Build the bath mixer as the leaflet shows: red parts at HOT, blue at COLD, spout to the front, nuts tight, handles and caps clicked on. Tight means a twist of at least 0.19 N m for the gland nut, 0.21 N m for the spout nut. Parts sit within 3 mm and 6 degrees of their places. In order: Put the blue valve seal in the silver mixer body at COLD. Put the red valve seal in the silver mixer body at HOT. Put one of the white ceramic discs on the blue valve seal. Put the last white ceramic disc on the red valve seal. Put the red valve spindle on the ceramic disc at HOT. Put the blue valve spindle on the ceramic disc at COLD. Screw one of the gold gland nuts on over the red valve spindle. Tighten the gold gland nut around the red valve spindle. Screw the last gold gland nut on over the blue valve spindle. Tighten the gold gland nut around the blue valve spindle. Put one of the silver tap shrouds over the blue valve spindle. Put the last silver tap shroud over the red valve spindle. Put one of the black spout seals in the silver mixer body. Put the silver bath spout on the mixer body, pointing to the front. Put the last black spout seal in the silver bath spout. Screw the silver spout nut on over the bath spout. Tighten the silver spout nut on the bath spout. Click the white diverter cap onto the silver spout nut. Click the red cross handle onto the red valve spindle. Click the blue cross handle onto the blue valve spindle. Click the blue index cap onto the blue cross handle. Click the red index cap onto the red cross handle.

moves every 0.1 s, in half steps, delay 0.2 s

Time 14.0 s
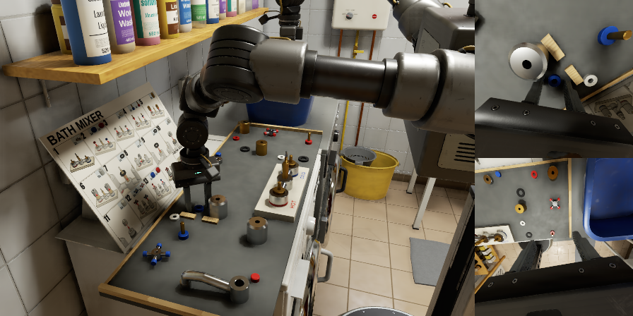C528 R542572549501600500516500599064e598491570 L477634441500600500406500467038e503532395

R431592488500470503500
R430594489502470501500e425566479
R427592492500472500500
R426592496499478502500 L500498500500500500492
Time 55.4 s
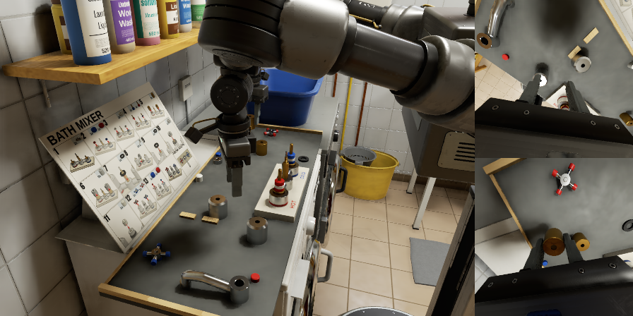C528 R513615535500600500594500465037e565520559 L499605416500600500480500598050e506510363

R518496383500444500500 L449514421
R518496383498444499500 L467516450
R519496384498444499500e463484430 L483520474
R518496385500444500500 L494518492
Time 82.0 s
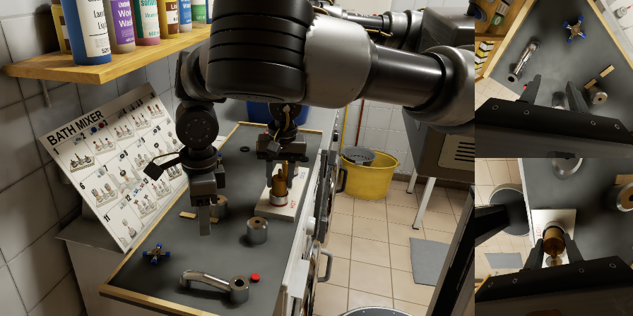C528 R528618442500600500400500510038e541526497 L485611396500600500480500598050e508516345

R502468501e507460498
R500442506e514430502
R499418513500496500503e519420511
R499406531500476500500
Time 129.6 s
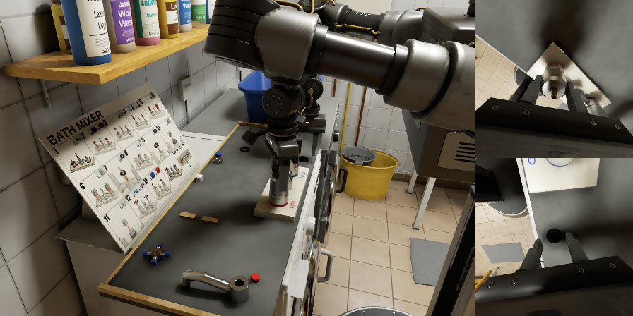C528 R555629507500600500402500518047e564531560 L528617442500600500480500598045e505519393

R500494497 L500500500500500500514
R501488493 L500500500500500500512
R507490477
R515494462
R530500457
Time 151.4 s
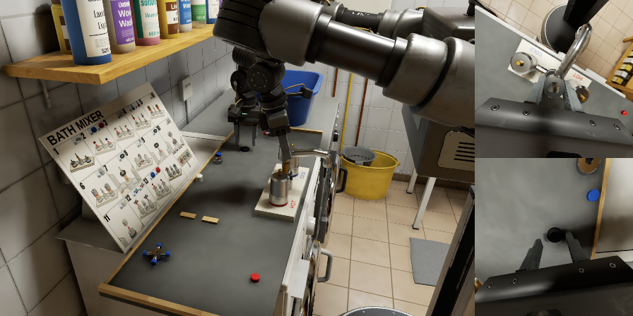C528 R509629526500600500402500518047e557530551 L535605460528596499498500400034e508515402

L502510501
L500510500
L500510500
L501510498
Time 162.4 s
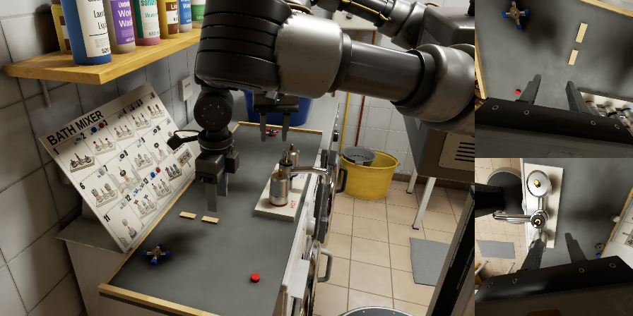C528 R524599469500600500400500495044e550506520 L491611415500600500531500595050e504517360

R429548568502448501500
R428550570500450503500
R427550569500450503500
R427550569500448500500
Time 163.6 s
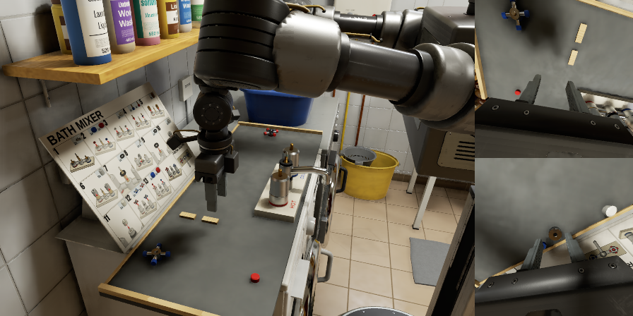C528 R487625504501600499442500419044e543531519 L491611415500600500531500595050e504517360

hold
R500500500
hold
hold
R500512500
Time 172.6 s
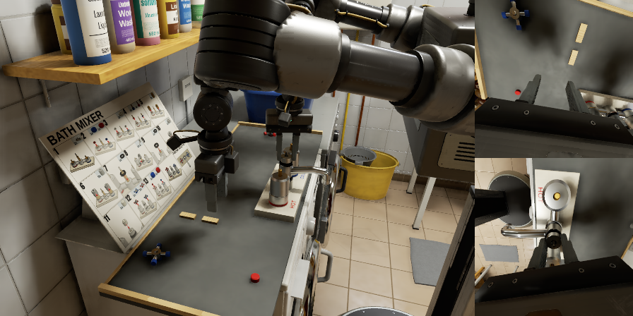C528 R534609460500600500401500513027e545515515 L491611415500600500531500595050e504517360

R500502500500616500500
R500502500500576500500
R500502500500532500515
R500502500500506500511
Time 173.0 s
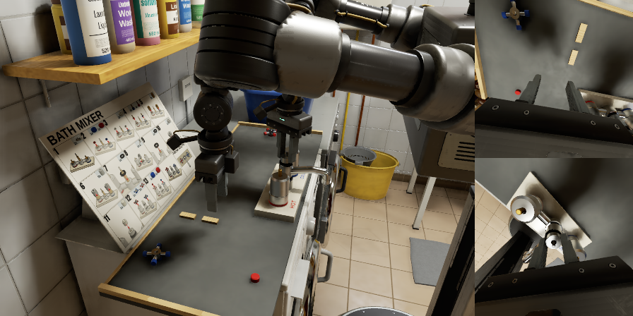C528 R534609460500600500443500582027e545517515 L491611415500600500531500595050e504517360

hold
hold
R500500500500490500500
R500500500500450500500
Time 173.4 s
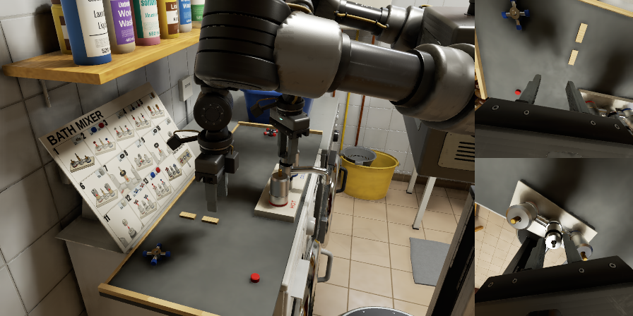C528 R534609460500600500456500590038e545518515 L491611415500600500531500595050e504517360

R500500500500406500500e504482493
R499500502500378500500
R499498502500372500500
R500498500500372500500e505476491
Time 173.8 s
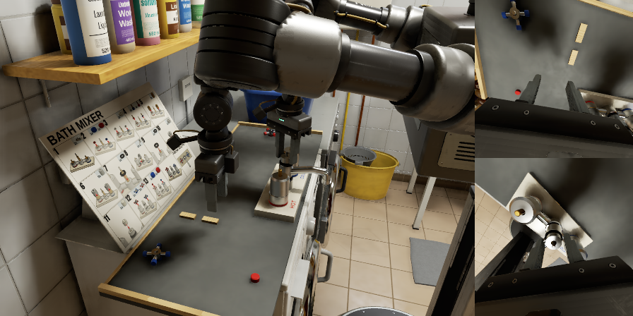C528 R534609460500600500430500571038e545516515 L491611415500600500531500595050e504517360

R500500500500372500500
R500500500500374500500
R501500498500374500500e505480491
R500498500500374500500
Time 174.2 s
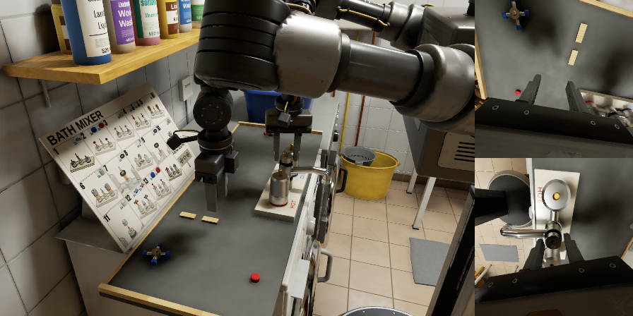C528 R534609460500600500400500491038e546512513 L491611415500600500531500595050e504517360

R500498500500372500500e508474488
R500498500500372500500
R501500498500374500500
R500500500500374500500e506478490
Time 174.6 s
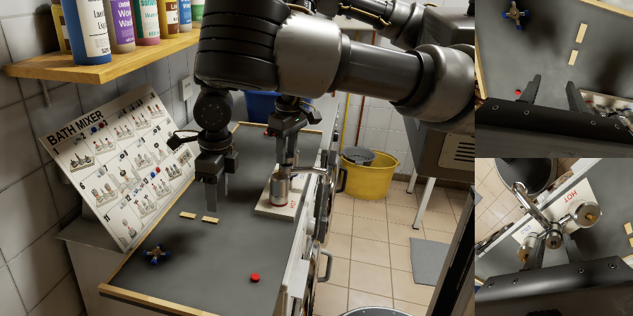C528 R534609460500600500443500418038e547508511 L491611415500600500531500595050e504517360

R500500500498374499500
R500500500498374499500e509476487
R501500498500374500500
R502498501500372500500
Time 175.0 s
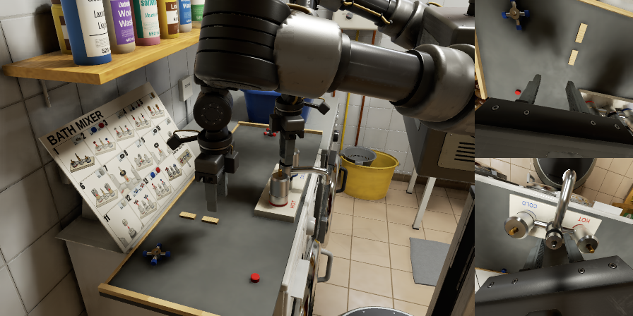C528 R534609460500600500528500404038e548503508 L491611415500600500531500595050e504517360

R502498501500372500500
R500500500500374500500e509478484
R500500500500374500500
R500498500498374499500e503494497
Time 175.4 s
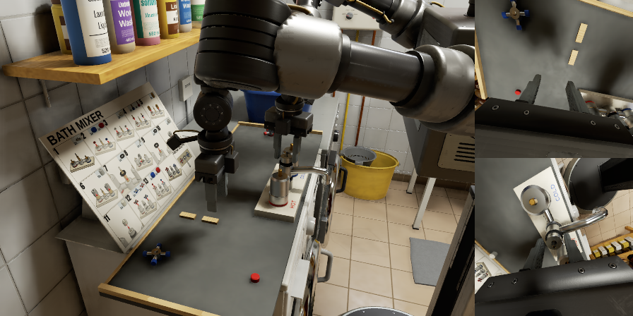C528 R534609460500600501591500460038e550499505 L491611415500600500531500595050e504517360

R500498500498372499500
R502500501500374500500e500500503
R502500501500374500500e499502502
R501500498500372500500
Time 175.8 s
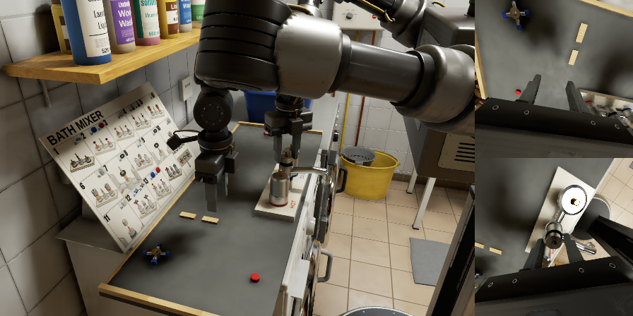C528 R534609460500600500589500545038e551497504 L491611414500600500531500595050e504517360

R498500499500380500500
R500500500500422500500
R502500501500468500481
R502498501500494500500
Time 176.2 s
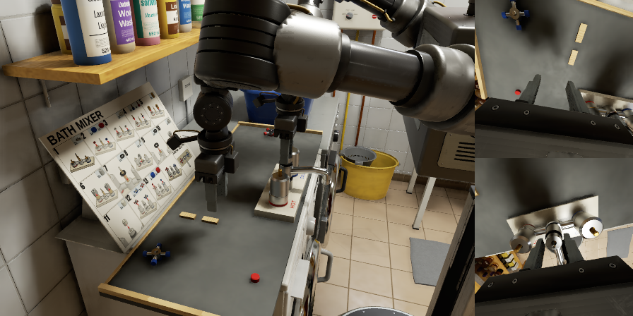C528 R534609460500600500524500597038e551496503 L491611415500600500531500595050e504517360

hold
R500500500
hold
hold
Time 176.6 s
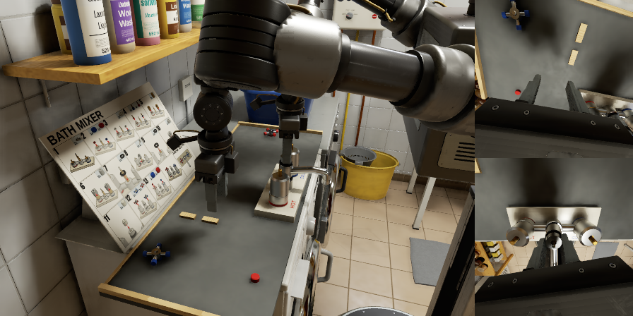C528 R534609459500600500509500600029e552496502 L491611415500600500531500595050e504517360

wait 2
R499500502500550500500
R499500502500598500500
R499500502500624500500
R500500500500628500500e492518515
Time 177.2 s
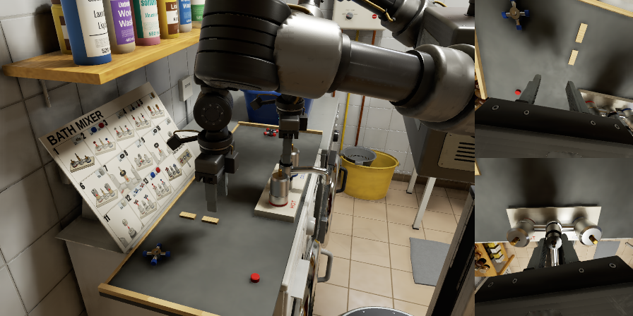C528 R534609460500600500520500598029e551496503 L491611415500600500531500595050e504517360

R500500500500628500500
R500500500500628500500
R500500500500626500500
R500500500500626500500e494518513
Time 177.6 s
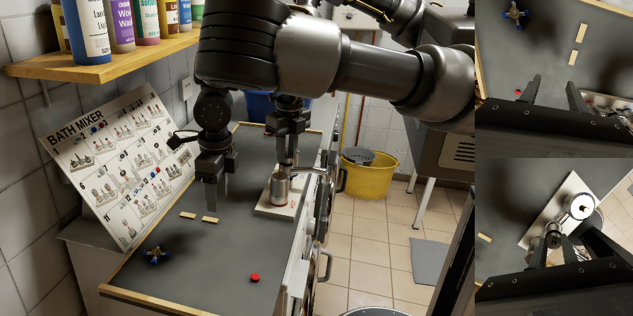C528 R534609460500600500588500547027e550500506 L491611415500600500531500595050e504517360

R500500500500628500500
R500500500500626500500
R500500500500626500500
R500500500500628500500e495518509
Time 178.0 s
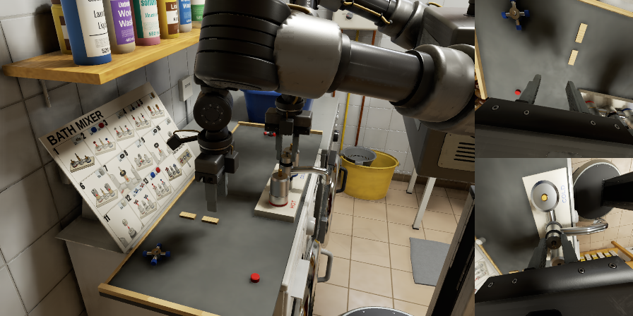C528 R534609460500600500593500462027e548504509 L491611415500600500531500595050e504517360

R500500500500628500500
R499500502500626500500
R499500502500626500500
R499500502500628500500e495518509
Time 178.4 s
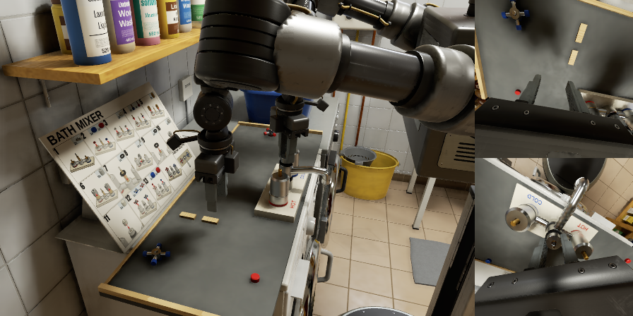C528 R534609460500600500529500404027e547509512 L491611415500600500531500595050e504517360

R499500502500628500500
R499500502500628500500
R499500502500628500500
R499500502500626500500e496518507
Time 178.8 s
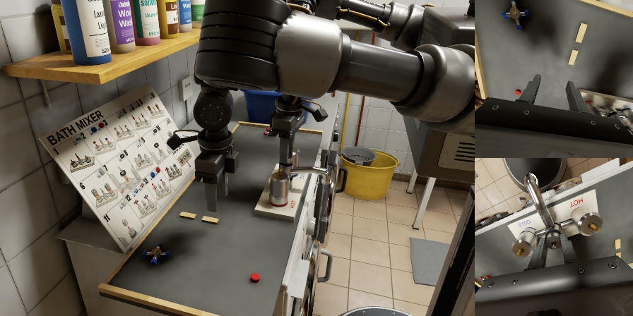C528 R534609459500600500445500416027e546513514 L491611415500600500531500595050e504517360

R499500502500626500500e501494498
R499500502500628500500e501494498
R499500502500628500500
R500500503500626500500e501494498
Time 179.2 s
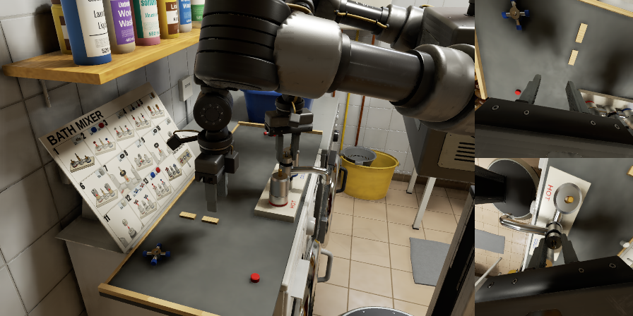C528 R534609459500600500401500489027e545516515 L491611415500600500531500595050e504517360

R500500503500626500500e503488497
R500500503500620500500
R500500503500578500500
R502500501500532500514
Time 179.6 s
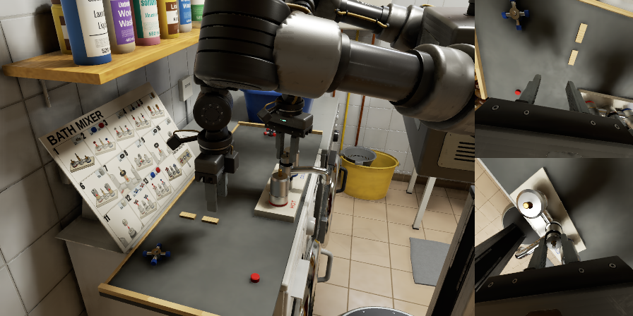C528 R534609459500600500428500569027e545515514 L491611415500600500531500595050e504517360

R502500501500506500511
hold
R500500500
R500500500500492500500
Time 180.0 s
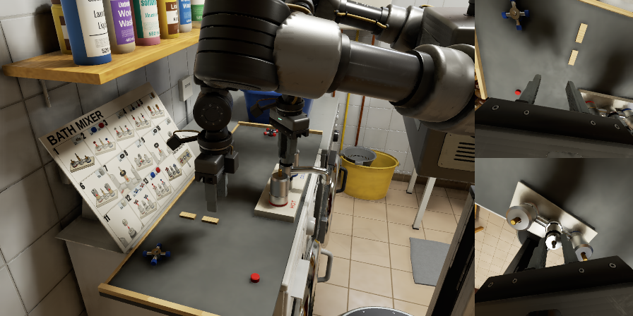C528 R534609460500600500457500590031e545516515 L491611415500600500531500595050e504517360

R500500500500452500500
R500500500500406500500e504480493
R500500500500378500500
R501500498500374500500
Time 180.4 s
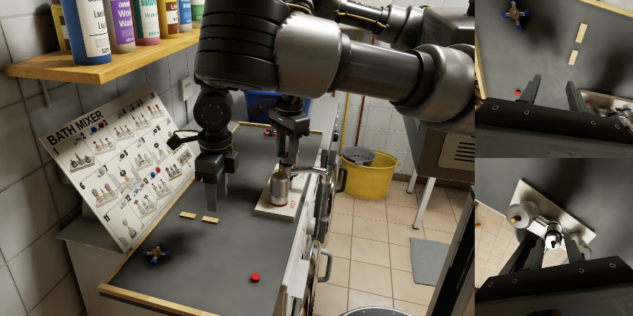C528 R534609460500600500446500584038e545516515 L491611415500600500531500595050e504517360

R501500498500372500500e505480488
R502500501500374500500
R500498500500372500500
R500498500500374500500e506476490
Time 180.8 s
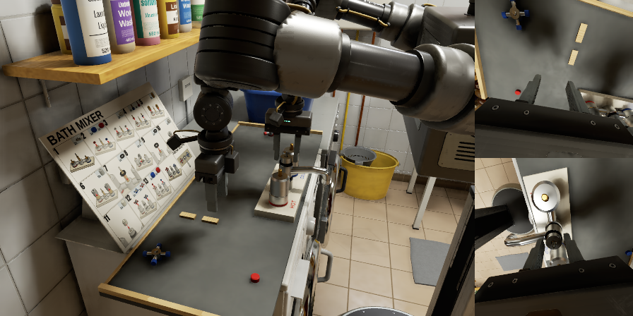C528 R534609460500600500401500515038e546512513 L491611415500600500531500595050e504517360

R500500500500374500500
R502500501500372500500
R501500498500372500500e508474488
R500498500500374500500
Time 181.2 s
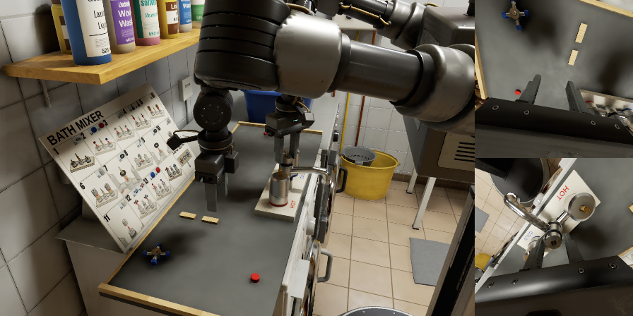C528 R534609460500600500425500433038e547507511 L491611415500600500531500595050e504517360

R500500500500374500500
R500500500500372500500
R500500500500374500500e508478485
R500498500500374500500
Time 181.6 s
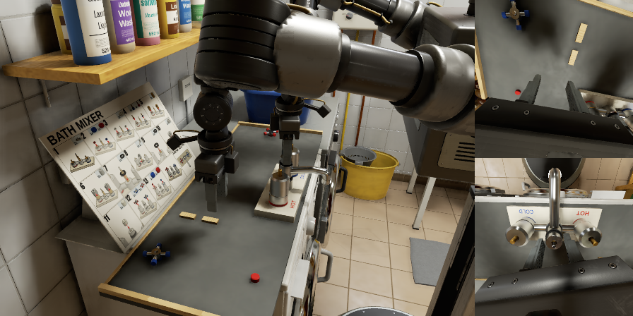C528 R534609460500600500504500400038e548503508 L491611415500600500531500595050e504517360

R502498501500372500500
R502500501498374499500e510478482
R500500500498374499500e506486490
R500500500500374500500e501498498
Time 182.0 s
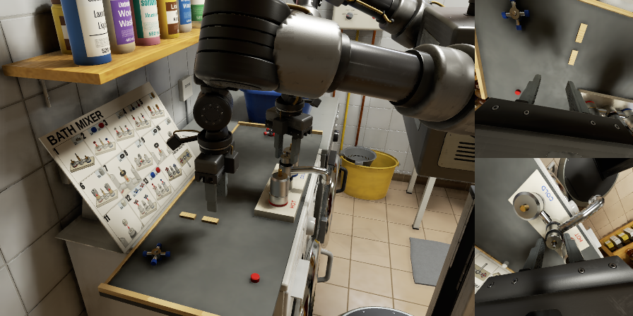C528 R534609460500600501580500440038e550499505 L491611415500600500531500595050e504517360

R500500500500374500500
R500500500500374500500e499502504
R500498500500374500500
R500500500500372500500
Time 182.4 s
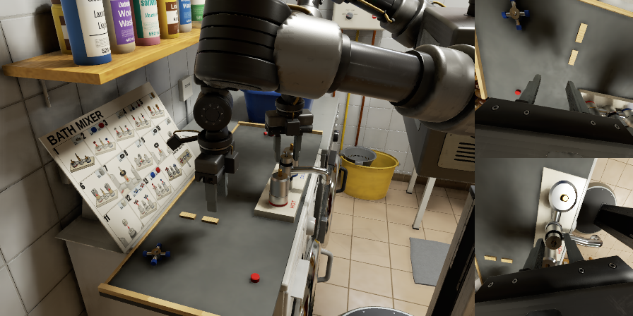C528 R534609460500600500597500523038e551497503 L491611415500600500531500595050e504517360

R500500500500372500500
R500500500500380500500
R500500500500422500500
R502500501500468500481
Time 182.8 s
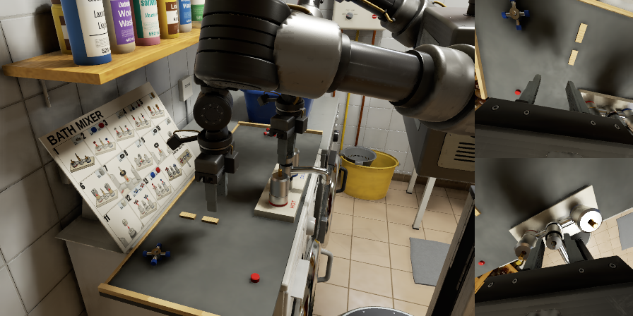C528 R534609460500600500544500590038e551496502 L491611415500600500531500595050e504517360

R502500501
hold
R500498500500500500500
hold
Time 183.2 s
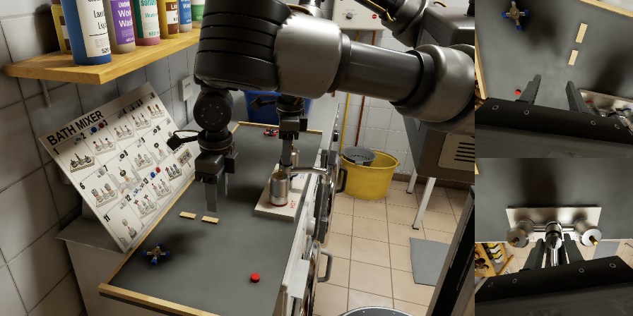C528 R534609460500600500511500599034e552495501 L491611415500600500531500595050e504517360

hold
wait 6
R500498503500548500500
R500498503500598500500
R500498503500624500500e493516517
